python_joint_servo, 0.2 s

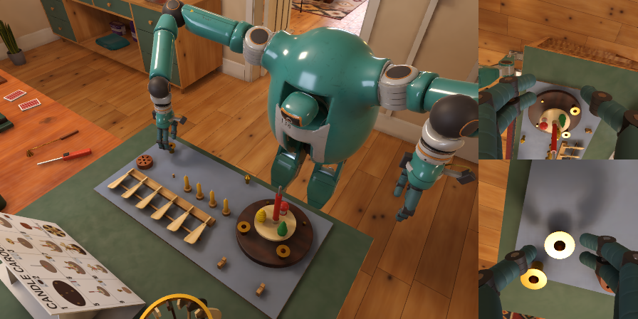R joints 79 101 -90 118 92 -61 14, 352 -421 62, 0 1 -100, 94 35 0, 48, tips 0 -33 145, 12 32 147, -12 32 146. L joints 91 96 -56 110 -69 103 49, 392 365 306, 0 0 -100, 99 17 0, 50, tips 0 34 145, 12 -33 147, -12 -33 147. Torso joints 466. Base. Camera 946 321 850, -59 -41 -69, -58 81 0
right.servo_j([1.377, 1.767, -1.568, 2.068, 1.598, -1.063, 0.239])
right.gripper.move(0.048)
right.move_thumb(0.000, -0.033, 0.145)
right.move_index(0.012, 0.032, 0.147)
right.move_middle(-0.012, 0.032, 0.146)
left.servo_j([1.597, 1.675, -0.977, 1.916, -1.212, 1.790, 0.864])
left.gripper.move(0.050)
left.move_thumb(0.000, 0.034, 0.145)
left.move_index(0.012, -0.033, 0.147)
left.move_middle(-0.012, -0.033, 0.147)
torso.move(0.466)
base.move(0.000, 0.000, 0.000)

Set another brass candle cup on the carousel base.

right.servo_j([1.340, 1.735, -1.582, 2.050, 1.562, -1.020, 0.257])
right.gripper.move(0.042)
right.move_thumb(0.000, -0.029, 0.145)
right.move_index(0.012, 0.027, 0.147)
right.move_middle(-0.012, 0.028, 0.146)
